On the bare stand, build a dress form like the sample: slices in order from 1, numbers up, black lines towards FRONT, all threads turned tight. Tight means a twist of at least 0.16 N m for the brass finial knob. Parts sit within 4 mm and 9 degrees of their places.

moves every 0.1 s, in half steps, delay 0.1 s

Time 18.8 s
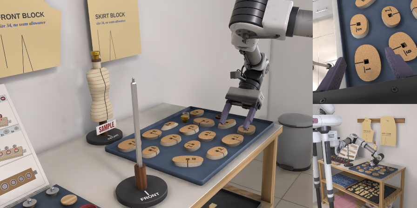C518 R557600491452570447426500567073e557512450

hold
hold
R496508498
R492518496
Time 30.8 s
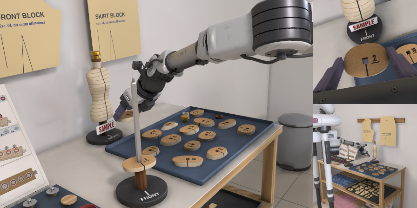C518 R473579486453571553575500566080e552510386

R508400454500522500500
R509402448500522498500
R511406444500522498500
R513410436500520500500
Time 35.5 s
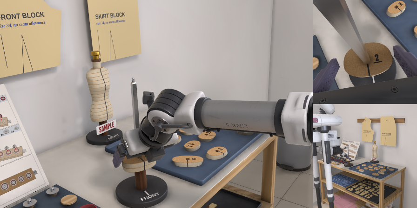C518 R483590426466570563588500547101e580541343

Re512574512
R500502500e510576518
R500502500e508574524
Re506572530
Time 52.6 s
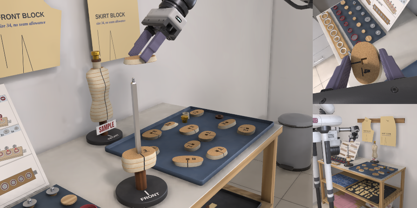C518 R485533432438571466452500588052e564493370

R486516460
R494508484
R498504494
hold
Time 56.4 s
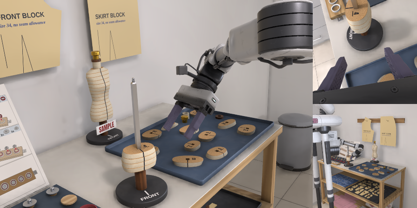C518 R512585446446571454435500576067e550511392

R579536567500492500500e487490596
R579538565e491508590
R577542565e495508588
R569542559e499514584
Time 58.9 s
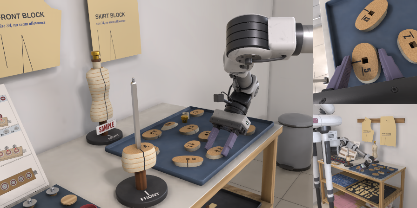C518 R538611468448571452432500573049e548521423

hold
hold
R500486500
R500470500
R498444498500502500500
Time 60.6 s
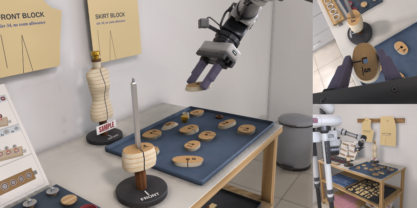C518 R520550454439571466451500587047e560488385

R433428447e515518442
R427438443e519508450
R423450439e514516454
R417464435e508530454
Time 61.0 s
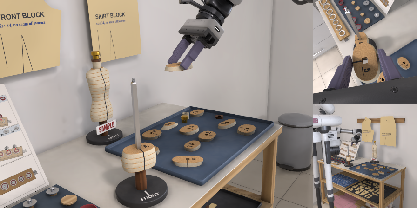C518 R506536442438571466452500588047e563491374

R415482433e506530462
R419500437
R431512445500502502500
R450516461
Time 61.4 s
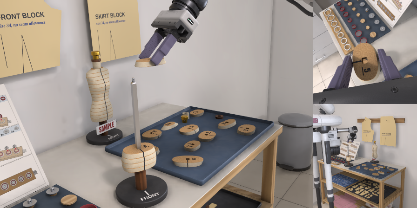C518 R489533429439571466452500588047e564496367

R470516476
R486508490
hold
hold
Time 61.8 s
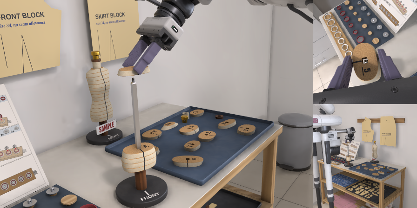C518 R483536424438571467453500588047e565497366

hold
hold
hold
R500502502
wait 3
R498508494500498500500
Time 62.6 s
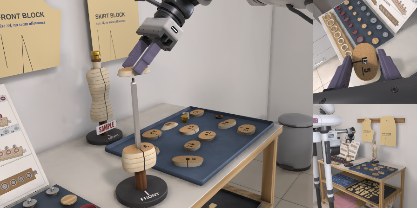C518 R483536424438571467453500588047e565497366

R496516490
R496524492
R498528498
R500532502
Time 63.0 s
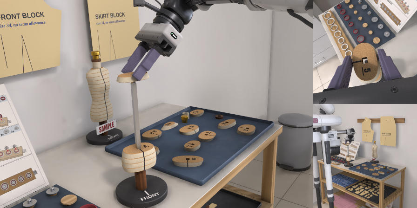C518 R483540423438571466452500588047e564500365

R500538502
R500560500
R498576500
R498588500
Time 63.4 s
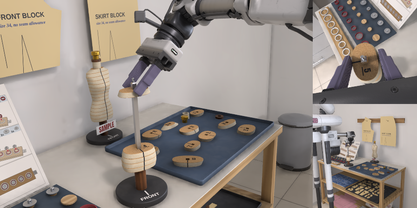C518 R483552423438571466452500588049e563505365

R498592500
R498594500
R498592498
R498578500
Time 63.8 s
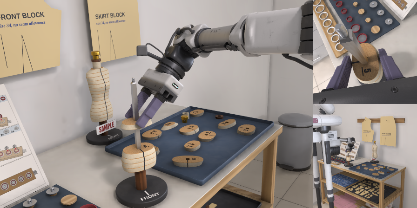C518 R483571423438571466452500588051e561515365

R498560500500500500517
R498540500
R498528500
R500514500
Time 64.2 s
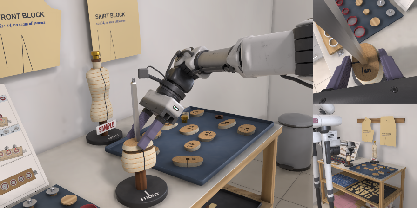C518 R483580423438571466452500588057e560520365

R500506500
hold
hold
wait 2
R508490504
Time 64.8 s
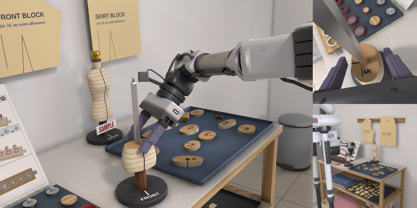C518 R483581423438571466452500588068e560520365

R518482510
R538472520500504500500
R556470533500510500500
R560480543500522500500
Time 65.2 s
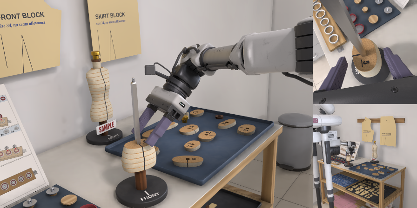C518 R490576428437571468455500589068e561517365

R554496549500532500505
R543508552500538500500
R533514556500538500511
R521518560500538500500
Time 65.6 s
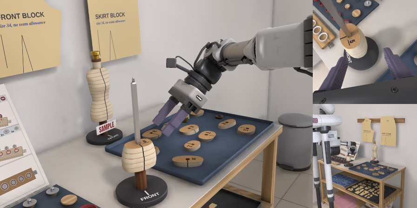C518 R499577439431571485479500598068e562516362

R509522562500538500516
R499526562500538500500e494506508
R491526560500538500500
R483526558500538500500
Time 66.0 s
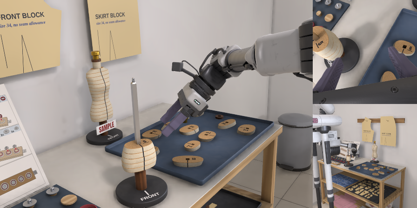C518 R500582452429570504506500600084e561518364

R479530556500538498500
R475532554502538500500
R475534554502540500500e492512514
R475534552502540500500
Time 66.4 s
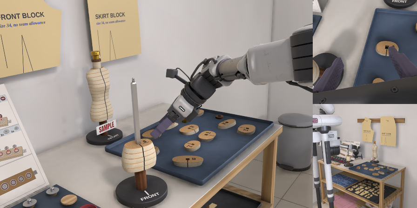C518 R495588463433571524534500594084e559521366

R477536550500538500500
R481542550500534500500
R486546548500530500500
R492540538502518500500
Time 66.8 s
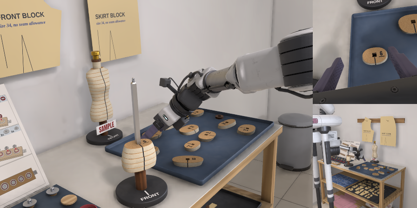C518 R491597474441571539556500583084e556525372

R498528524502508500500e488516520
R500514512
hold
hold
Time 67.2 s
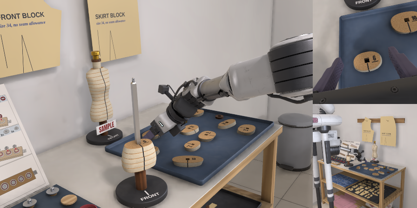C518 R491601477443571542559500581084e555527374

R500498500
hold
hold
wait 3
R496506502
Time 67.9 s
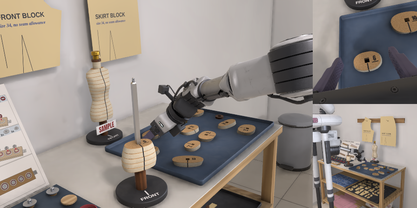C518 R491601477443571542559500581084e555527374

R492516504
R490532506500498500500
R490542506
R492538504
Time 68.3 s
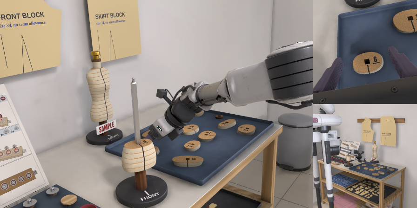C518 R489607478443571541558500581084e554532376

R496526502500498500476
R498516500
R500510500
hold
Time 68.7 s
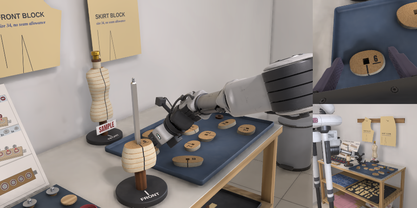C518 R488611478442571541558500582084e554535377

hold
R500500500
hold
hold
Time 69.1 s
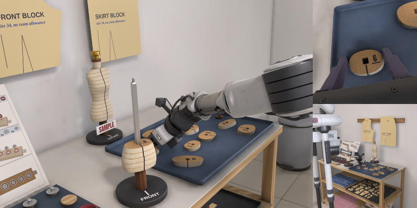C518 R488611478442571541558500582063e554535377

hold
hold
R500488500
R500470500e498472498
R500442498500502500500e498446494
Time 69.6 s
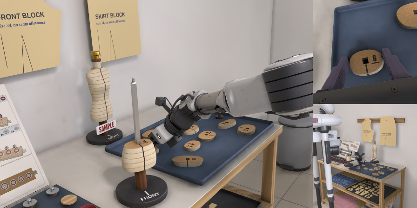C518 R488608478442571541558500582062e554533377

R502418496500504500500
R500400490500508500500
R498392484500512500500e516404478
R498392478500516500500e522396480
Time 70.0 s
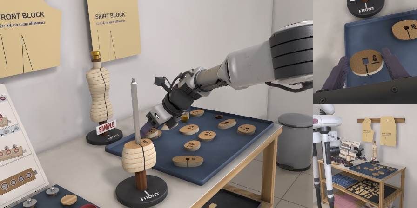C518 R488589476444571544562500579062e556517373

R498392472500518500500e530394480
R498394468500518500500e538410472
R498394464500518500500e538452458
R498398458500518498500e537482450
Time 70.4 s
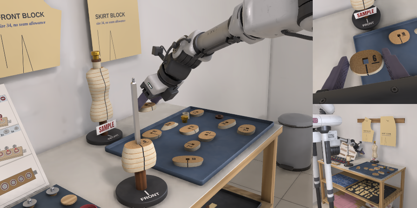C518 R488566469450570550571500570062e563499367

R496402452500518498500e535494450
R495404446500518500500e532500454
R495408440500518500500e530512454
R495416430500518500500
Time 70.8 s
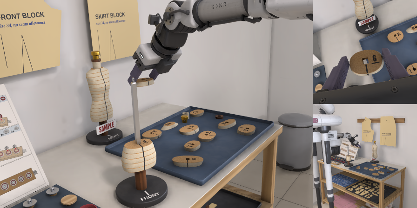C518 R487546458457571556579500561062e571499357

R493426420500516500500
R491442410500516500500
R491460404500516500500
R491488404500514500500
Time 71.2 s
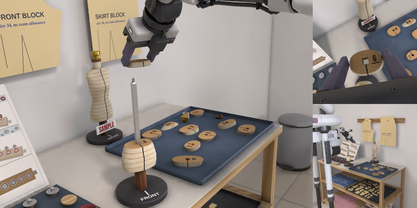C518 R485533440463571560586501552062e576504348

R491510412500510500500
R493518436
R496516462
R498510484
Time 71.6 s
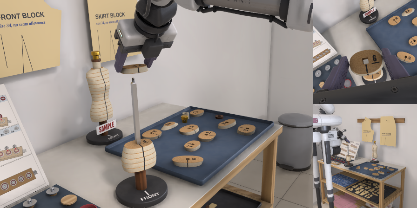C518 R484535426466571562588500548062e580510344

R498504494500500498500
hold
R500500500
hold
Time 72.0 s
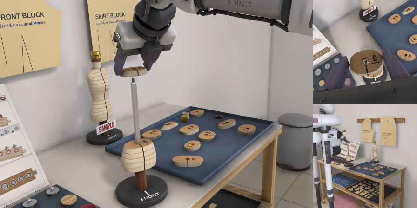C518 R484536425467571562588500548062e580511344

hold
R498508502
R496516504
R496524504
R498526502
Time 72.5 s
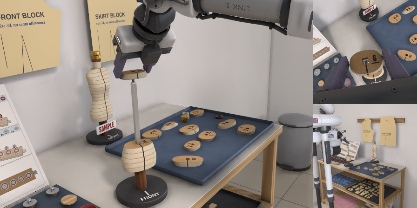C518 R483539425467571562588500548062e579512344

R500530500
R500536500
R500554500
R500570500
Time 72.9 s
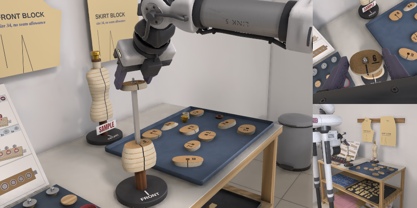C518 R483547426467571562588500548062e579516343

R498582498
R498586498
R498588498
R498586498
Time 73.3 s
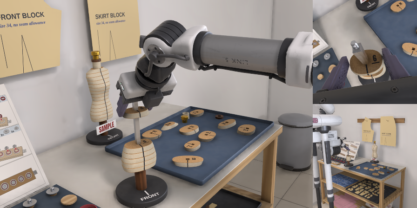C518 R484565426467571562588500547062e580525342

R498570498
R498552498498498500521
R498536498
R498528498
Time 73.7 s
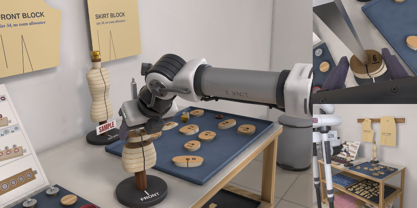C518 R484576426467571562588499548062e580531342

hold
R498504500
hold
hold
hold
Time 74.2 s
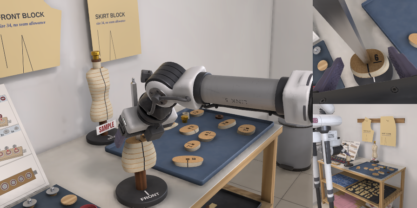C518 R483578426467571562588500548083e580532342

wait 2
Re500520502
Re504538502
R500498498e504536502
R504490492e508516496
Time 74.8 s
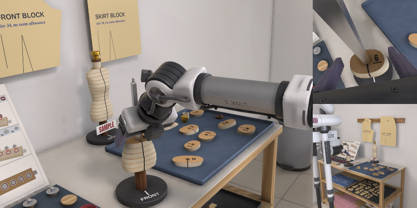C518 R483578426466571562588500548083e580538343

R512482484
R530468474500502500500
R552460473500506500500
R576458483500516500500
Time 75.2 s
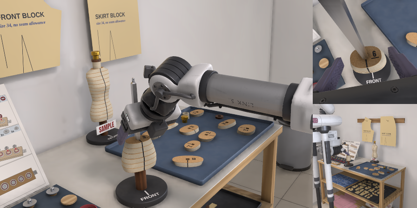C518 R488573422467571562588500547083e586536338

R586468497500522500500e544512472
R558484503500516500500e528538488
R522494502e508548504
R502500500e496544512
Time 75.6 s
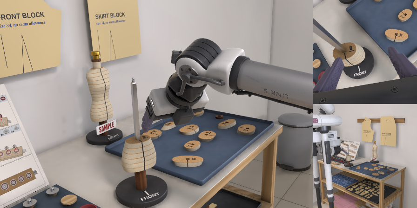C518 R501567421473571565593501538083e592542335

R524498508500510498500e502532506
R564494519500526500491e512542504
R588494533500536500500e514548506
R590502547500538500484
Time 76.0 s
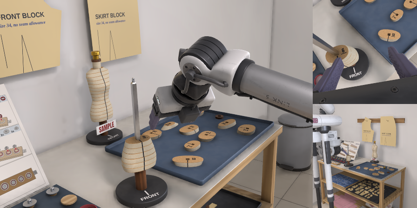C518 R509566423481571568596500526083e594550337

R579514563500538500500
R567524575500538498478
R551534583500538498500
R535542586500538500500
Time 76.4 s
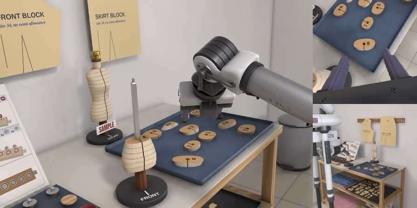C518 R525570437500571570600500500060e589554341

R521548588500538500500
R509550588500536500500
R499552588502536500500
R493556586502536500500
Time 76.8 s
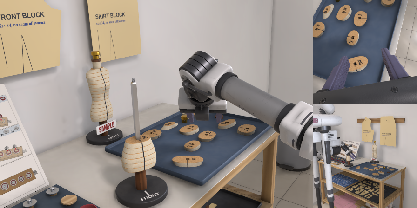C518 R529580455519571568596500473060e576558354

R487558586500536500500
R481558584500536500500
R479556578500530500500
R479554570500520500500
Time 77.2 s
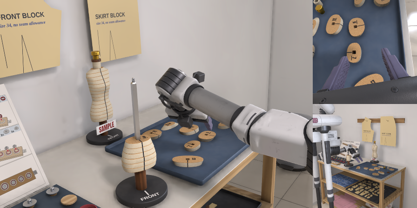C518 R525592473537570561586500448060e563559373

R485544552500510502500
R492530534500504502500
R496516516
R500506506
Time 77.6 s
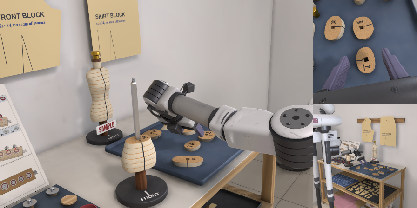C518 R523600483541571557581500442060e559560383

hold
R500500500
hold
R500504502
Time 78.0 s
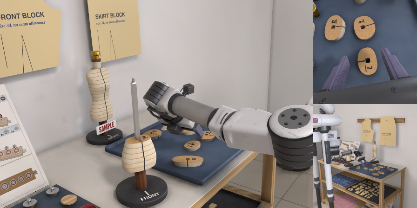C518 R523601483541571557582500442060e559560383

R502512504500502500500
R504526508500504500500
R506540510500504500500
R506540510500504500500
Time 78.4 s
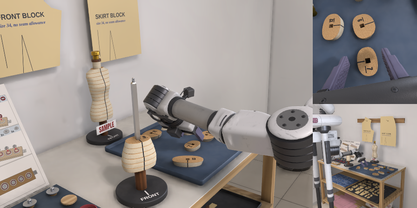C518 R524606485542571557580500440060e559562385

R502532504500502500474
R500520502
R500514500
hold
